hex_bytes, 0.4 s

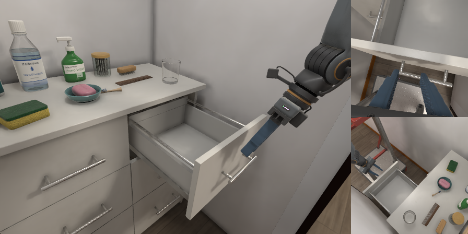R 236 326 422, -41 91 1, 62 27 73, 46. Camera 492, 4 49 87, 100 -7 0

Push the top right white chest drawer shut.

96986C96B80B7FD801FFF
